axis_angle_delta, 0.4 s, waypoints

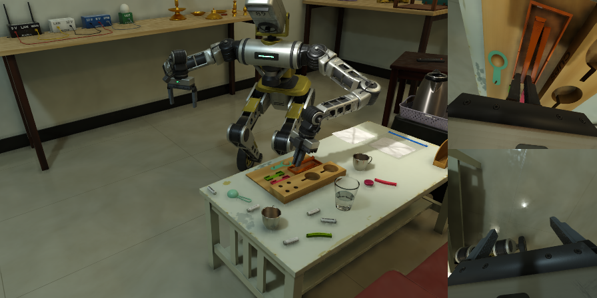R 403 -290 208, 0 0 -100, 0 -100 0, 110. L 454 259 45, 12 -21 -97, 50 86 -13, 9. Base. Camera 1695 554 780, -79 -39 -47, -43 90 -3

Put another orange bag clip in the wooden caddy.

right position: 0.0 0.0 0.0
left position: 0.1 0.1 -1.9; gripper: 0.7
base: 0.0 0.0 0.0
